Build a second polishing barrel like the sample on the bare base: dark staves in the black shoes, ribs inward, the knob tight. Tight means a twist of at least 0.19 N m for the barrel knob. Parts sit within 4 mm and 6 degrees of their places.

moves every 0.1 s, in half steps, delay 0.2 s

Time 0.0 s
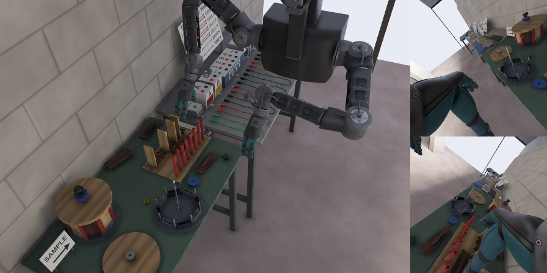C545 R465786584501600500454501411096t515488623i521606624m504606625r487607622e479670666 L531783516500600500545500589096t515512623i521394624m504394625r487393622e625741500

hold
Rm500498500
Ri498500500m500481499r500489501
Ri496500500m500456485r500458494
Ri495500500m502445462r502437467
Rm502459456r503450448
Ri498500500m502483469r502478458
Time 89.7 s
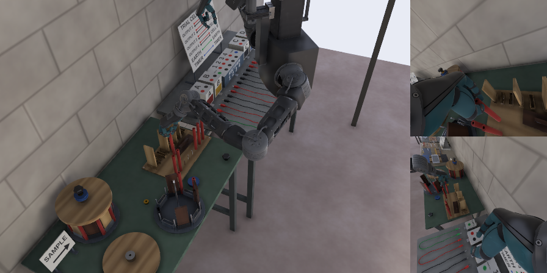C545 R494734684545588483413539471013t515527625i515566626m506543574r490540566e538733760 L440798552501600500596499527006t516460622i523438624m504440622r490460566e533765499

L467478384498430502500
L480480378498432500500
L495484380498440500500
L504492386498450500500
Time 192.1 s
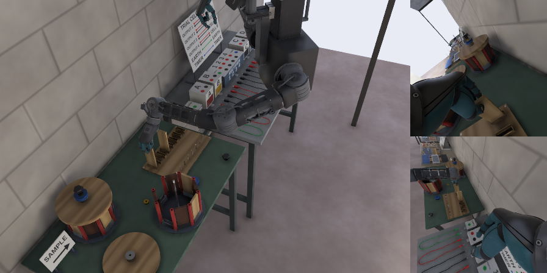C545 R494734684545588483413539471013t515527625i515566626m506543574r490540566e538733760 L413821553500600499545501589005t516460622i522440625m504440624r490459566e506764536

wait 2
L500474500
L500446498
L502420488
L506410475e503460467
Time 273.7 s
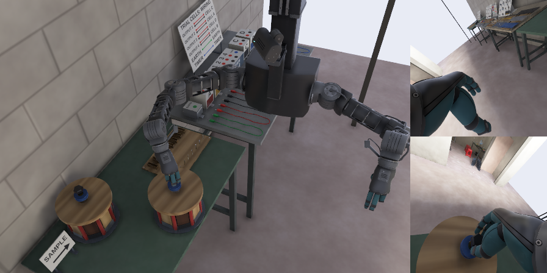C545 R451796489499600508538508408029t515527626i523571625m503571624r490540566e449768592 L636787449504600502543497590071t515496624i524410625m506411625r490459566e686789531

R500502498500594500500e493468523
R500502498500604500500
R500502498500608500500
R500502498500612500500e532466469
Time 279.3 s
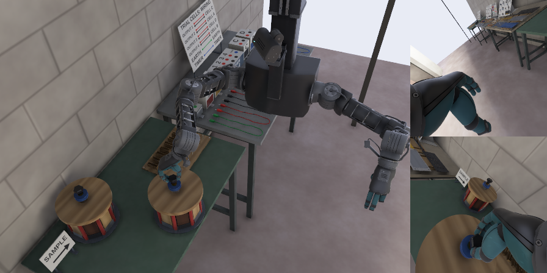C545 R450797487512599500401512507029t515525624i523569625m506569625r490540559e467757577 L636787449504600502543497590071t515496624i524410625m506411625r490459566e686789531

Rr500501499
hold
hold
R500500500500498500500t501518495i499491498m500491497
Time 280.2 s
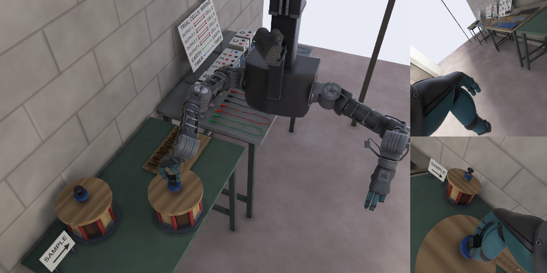C545 R449797487511599496409511540033t515523624i523570626m506570625r490542557e477760570 L636787449504600502543497590071t515496624i524410625m506411625r490459566e686789531

R500500500500416500500t500496500i500504500m500504500r500499505
R500500500500396500500r500499506
R502500498500386498500i500499500m500499500r500499505e427498571
R504500497500386498500
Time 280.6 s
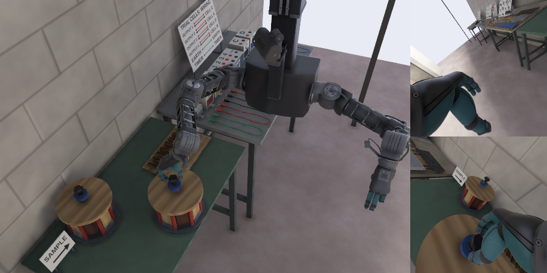C545 R450797487512599499401512512047t515516624i523578626m506578625r490541560e466757578 L636787449504600502543497590071t515496624i524410625m506411625r490459566e686789531

R504498499500386498500
R502500500500386498500e456526547
R502500500498386498500
R502502500498390498500
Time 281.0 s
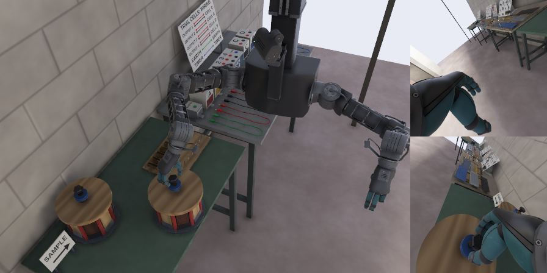C545 R451797488509599510429513431047t515516624i523578626m506578625r490540566e453758590 L636787449504600502543497590071t515496624i524410625m506411625r490459566e686789531

R500500500498404498500
R500500500500422498500e503518492
R500500500500452500500
hold
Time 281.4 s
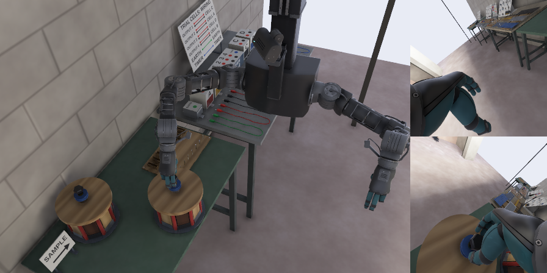C545 R451797488500599513495513401047t515516624i523578626m506578625r490540566e449764594 L636787449504600502543497590071t515496624i524410625m506411625r490459566e686789531

hold
hold
R500500500500502500500t500505500i500495500m500495500
R500500500500504500500
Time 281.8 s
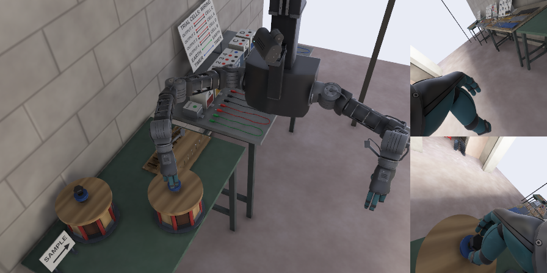C545 R451797488498599512516513402047t515516624i523578626m506578625r490540566e450765593 L636787449504600502543497590071t515496624i524410625m506411625r490459566e686789531

R500500500500506500500i500494500m500495500
R500500500500506500500t500504500i500494500m500495500
R500500500500506500500t500504500i500494500m500495500
R500500500500512500500t500504500i500499500m500495500
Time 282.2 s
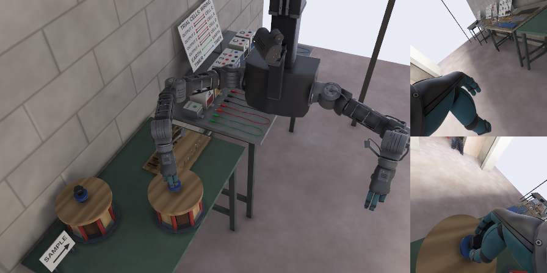C545 R451797488498599513513513402037t515520624i523572626m506572625r490540566e449765593 L636787449504600502543497590071t515496624i524410625m506411625r490459566e686789531

R498500500500534500500t499500500i500498500m500499500
R498502500500560500500t501512497i499492498m500494498r500500499
R498502500500586500500t503525493i499485496m500488495r500500497
R498500500502602500500t504533488i498482494m499483493e517466491
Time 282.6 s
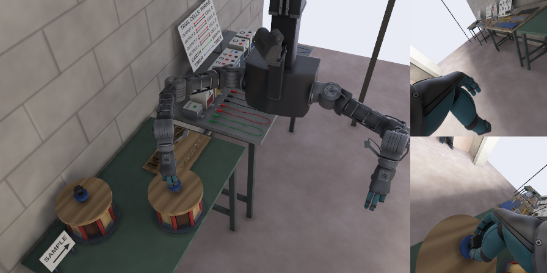C545 R451797488500599513497513401033t514522625i524570626m506570626r490540566e449764594 L636787449504600502543497590071t515496624i524410625m506411625r490459566e686789531

R498500500502612500500r500500497
R498500500500616500500t504532488i498482494m499482493r500500497
R496500503500618502500e551476448
R498500502500618502500t505532488r500500497
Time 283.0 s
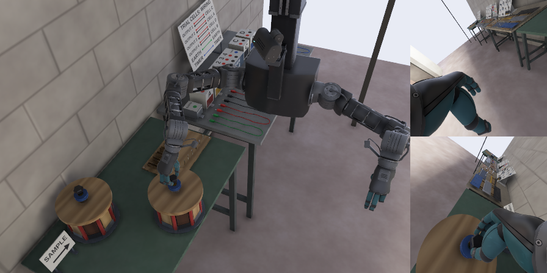C545 R450797487509599510433513427029t514525624i524568625m506569625r490540562e452759592 L636787449504600502543497590071t515496624i524410625m506411625r490459566e686789531

R498500502502618502500
R498500502502616500500r500501497
R500500502500600500500
R500500502500580500500
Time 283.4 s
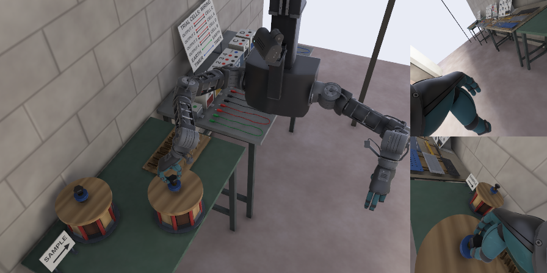C545 R450797487512599501401512501029t515524624i524568625m507569625r490540559e463756580 L636787449504600502543497590071t515496624i524410625m506411625r490459566e686789531

R500500502500550500500t505533488r500501499
hold
hold
Rt504530490i497484495m499485494r500501499
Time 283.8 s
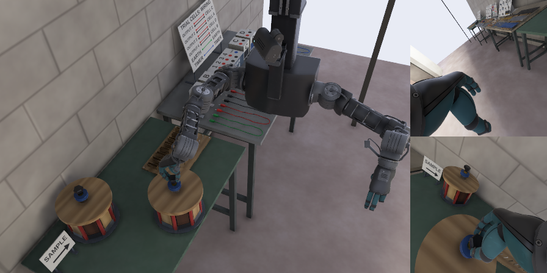C545 R449797488511599495412512546029t515524624i524568625m507569625r490541557e479761568 L636787449504600502543497590071t515496624i524410625m506411625r490459566e686789531

R502500498500496500500t502514497i499493499m499493498
R502500498500492500500t500499500i500501500m500501500r500499500
R502500498500486500500t500497500i501502500m500503500r500499501
R502500498500466500500t500496500i500504500m500504500e460480530
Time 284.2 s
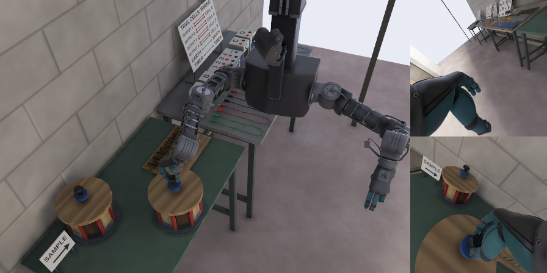C545 R449797488511599495412512546030t515524624i524569626m506569625r490543556e480761568 L636787449504600502543497590071t515496624i524410625m506411625r490459566e686789531

R500500498500440500500t500492500i500508500m500508500r500499503
R500500500500414500500t500494500i499508499m500508500r500499505
R500500500500394498500i499504500m500504500r500499506e416486573
R502498500500384498500r500500506
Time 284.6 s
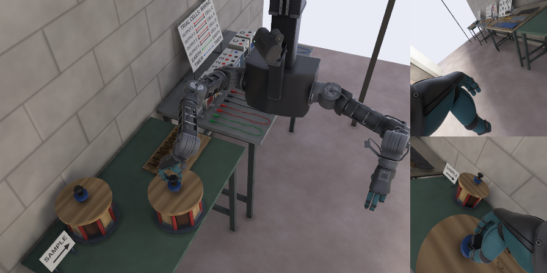C545 R450797487511599498404512525040t515519624i524574626m506574625r490541557e472757573 L636787449504600502543497590071t515496624i524410625m506411625r490459566e686789531

R502498498500382498500t499500500i500499500m500498500r500500504
R504500497500384498500t500501500m500499500e444516561
R502500500500384498500r500500501
R502498500498384498500r500500501
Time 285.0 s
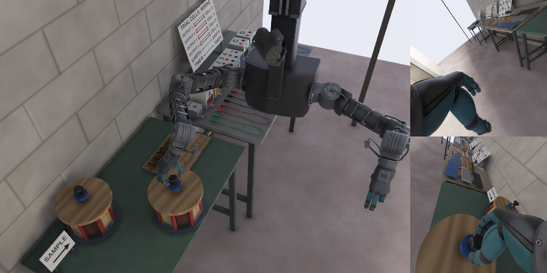C545 R450797487510599508420513442047t515516624i524578625m506578625r490540565e456757587 L636787449504600502543497590071t515496624i524410625m506411625r490459566e686789531

R500500500498388498500
R500500500498402498500e490526501
R500500500500420500500
R502500500500452500500
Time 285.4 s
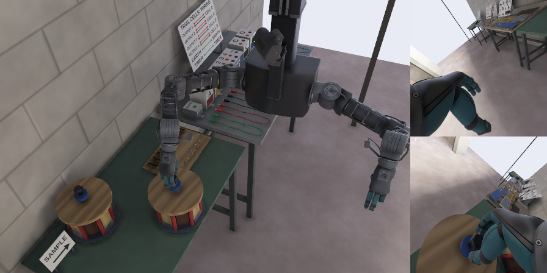C545 R451797488503599513477513404046t515516624i524577625m506577625r490540566e449763594 L636787449504600502543497590071t515496624i524410625m506411625r490459566e686789531

R500502500500480500500
hold
hold
R500500500500502498500t500504500i500496500m500495500
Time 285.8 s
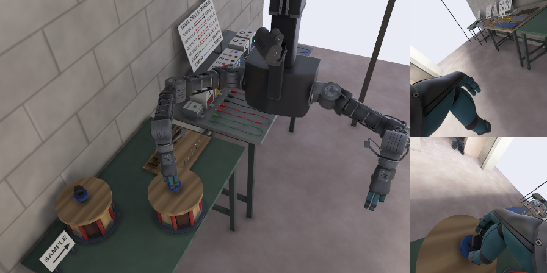C545 R451797488498599513515513402046t515516624i524577625m506577625r490540566e449765593 L636787449504600502543497590071t515496624i524410625m506411625r490459566e686789531

R500500500500504500500t500505500i500495500
R500500500500506500500i500495500m500495500
R500500500500506500500t500504500i500495500m500495500
R500500500500508500500t500504500i500495500m500495500
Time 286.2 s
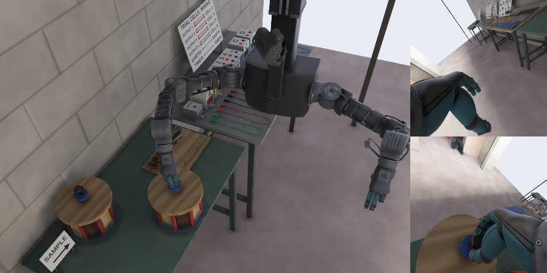C545 R451797488498599513514513402040t515519624i524574625m506574625r490540566e449765593 L636787449504600502543497590071t515496624i524410625m506411625r490459566e686789531

R500500500500512500500i500495500m500495500
R498500500500534500500t499500500i500499500m500499500
R498500500500560500500t501512497i499495498m500494497r500500499
R498502500500586500500t503525493i498489497m499488495r500500497e507468503
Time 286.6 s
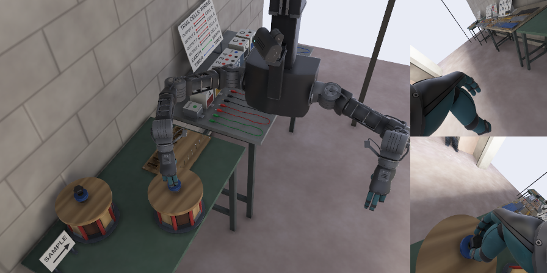C545 R451797488499599513506513401033t515522624i524570626m506570626r490540566e449765593 L636787449504600502543497590071t515496624i524410625m506411625r490459566e686789531

R498500500500602500500t504533488i498484495m499483493
R496500501500612500500r500500497
R496500501500616500500i498483495m499482493r500500497
R496500501502618500500e555476446
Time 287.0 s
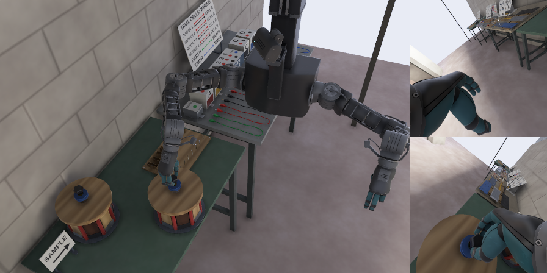C545 R450797488507599511447513416029t515525624i524569625m506570625r490540563e450760594 L636787449504600502543497590071t515496624i524410625m506411625r490459566e686789531

R496500503502618500500r500500497
R498500502502618502500
R498500502500614502500t503532488r500501497
R498500502500600502500
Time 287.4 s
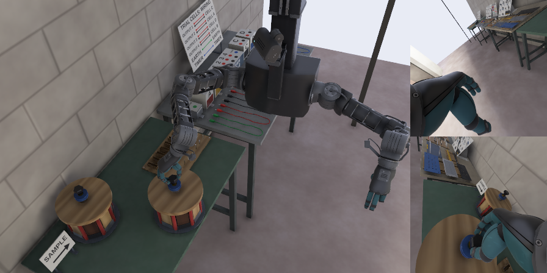C545 R450797487513599503402513482029t516525624i523569625m506569625r490540560e460756584 L636787449504600502543497590071t515496624i524410625m506411625r490459566e686789531

R500500502500580500500
R500500502500550500500m500484494r500501498
hold
hold
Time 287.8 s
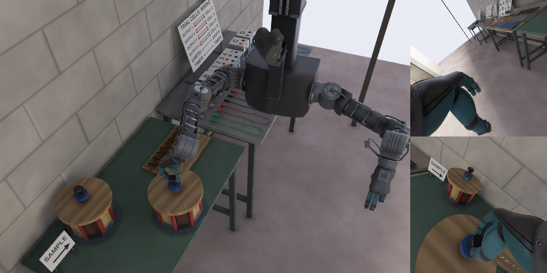C545 R449797487511599495409512541029t515525624i523569625m506569625r490541557e477760569 L636787449504600502543497590071t515496624i524410625m506411625r490459566e686789531

hold
Rt501520495i499490498m500490497r500501500
R500500500500496500500t500503500i500498500m500498500r500500501
R500500500500492500500t500498500i500502500m500502500r500499500
R500500500500486500500t500497500i500504500m500504500r500499500
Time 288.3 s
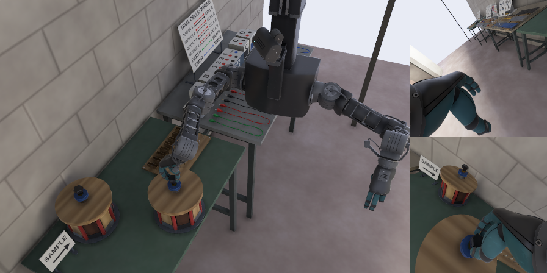C545 R450797488510599494413512549030t515525624i523569625m506569625r490542556e481761567 L636787449504600502543497590071t515496624i524410625m506411625r490459566e686789531

R502500498500466500500t500492500i500508500m500508500r500499501e460480528
R500500498500442500500t499492500i500509500m500507500r500499505
R500500498500416498500t499495500i500504500m500504500r500499505
R500500500500398498500t500499500r500499506
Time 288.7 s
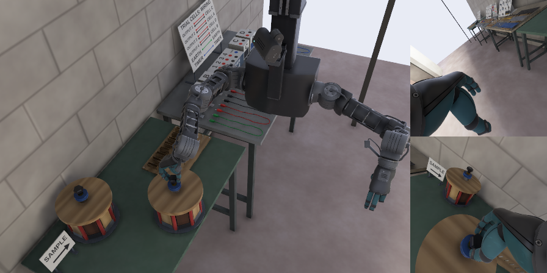C545 R450797487511599496408512538039t516520624i524574625m507574626r490542556e476759570 L636787449504600502543497590071t515496624i524410625m506411625r490459566e686789531

R502500500500388498500t500501500i500498500r500500505e424490572
R504498497500386500500i500499500r500500504
R504498497500386500500
R504500499500386498500r500500501
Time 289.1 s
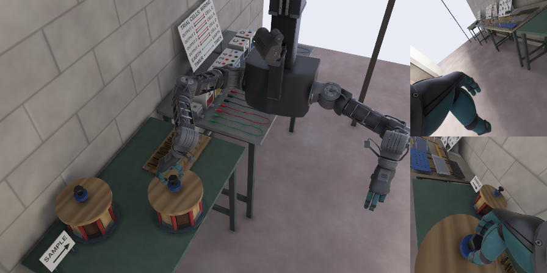C545 R450797488512599504405512473047t515516624i524578625m506578626r490540563e460756584 L635787449504600502543497590071t515496624i524410625m506411625r490459566e686789531

R502500500500388498500e463528538
R500500500498390498500
R500500500498404498500
R500502500500422498500
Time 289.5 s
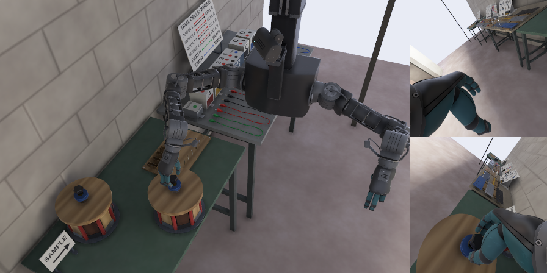C545 R451797488505599512453513413047t515516624i524577625m506578626r490540566e451760593 L636787449504600502543497590071t515496624i524410625m506411625r490459566e686789531

R502500500500452498500
hold
hold
hold
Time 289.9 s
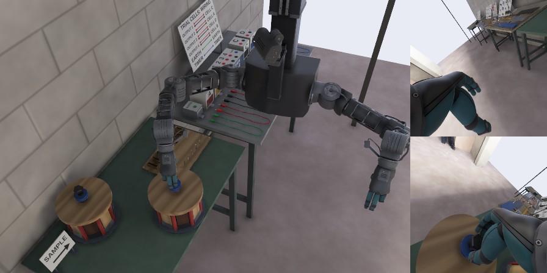C545 R451797488499599513504513401047t515516624i524577625m506578626r490540566e449765593 L636787449504600502543497590071t515496624i524410625m506411625r490459566e686789531

R498502500500502500500t500505500i500495500m500495500
R498502500500504500500
R500500500500506500500t500505500i500495500m500494500
R500498500500506500500t500504500i500495500m500494500
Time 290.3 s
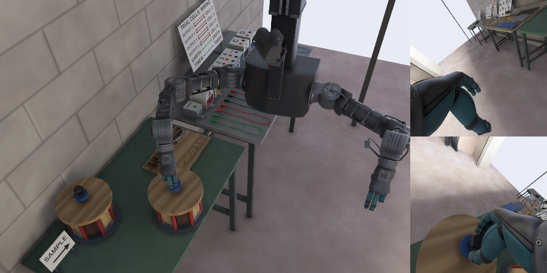C545 R450797488499599512507512401042t515518625i524575625m506575626r490540566e449765593 L636787449504600502543497590071t515496624i524410625m506411625r490459566e686789531

R500500500500508500500t500504500i500495500m500494500e500490502
R500500500500512500500t500504500i500499500m500499500
R500500500500532500500t500501500i500499500m500498499
R498500500500556500500t501513497i499494499m499492497r500500499
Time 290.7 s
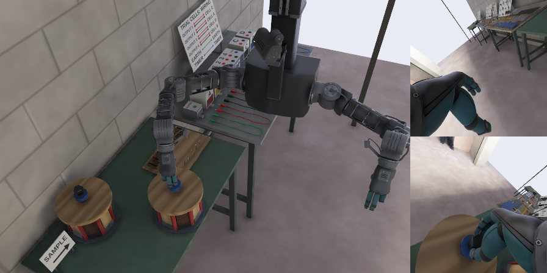C545 R451797488500599512503512401033t515522625i524571626m507570626r490540566e449764594 L636787449504600502543497590071t515496624i524410625m506411625r490459566e686789531

R498500500502582500500t503525492i498487497m499485495r500500497
R498500500502598500500t504533488i498483495m499482493e520468487
R498500500500608502500m499482493r500500497
R496500501500610502500t503533488i498482495m499481493r500500497
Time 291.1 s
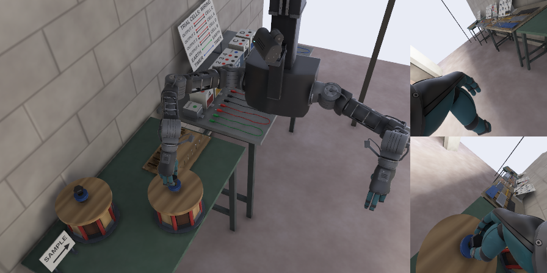C545 R450797488505599512460513409030t515525624i523569625m506570626r490540564e449761594 L636787449504600502543497590071t515496624i524410625m506411625r490459566e686789531

R496500501500610500500e551478448
R496500501500610500500i498483495r500500497
R498500502500610502500
R498500502502608500500t503534487r500501497
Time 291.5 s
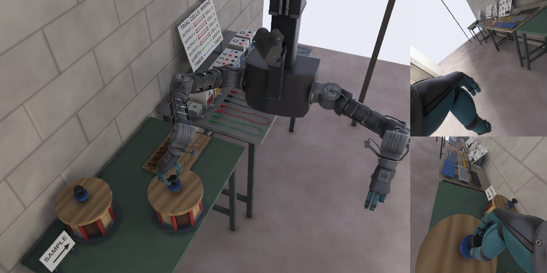C545 R450797487512599505408513463029t515525624i523568625m506569625r490540560e457756587 L636787449504600502543497590071t515496624i524410625m506411625r490459566e686789531

R500500502502594500500
R500500502500574500500
R500500502500542502500r500501499
hold
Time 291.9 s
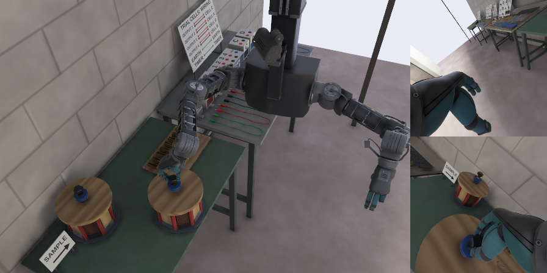C545 R450797487512599497406512532029t515525624i523568625m506569626r490541557e472758573 L636787449504600502543497590071t515496624i524410625m506411625r490459566e686789531

hold
hold
Rt501518495i499492498m500491497
R500500500500496498500t499500500i500499500m500499500
R500500500500492498500t500498500i500502500m500502500
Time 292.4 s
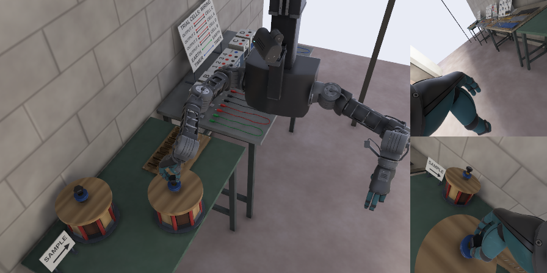C545 R449797487511599495410511543029t515525624i523568625m506569626r490542556e478760569 L635787449504600502543497590071t515496624i524410625m506411625r490459566e686789531

R500500500500486500500t500496500i500504500m500504500
R502500498500466500500t500491500i500510500m500509500r500499502e464482530
R502500498500442500500r500499505
R500500500500414500500t500496500i500504500m500504500r500498506
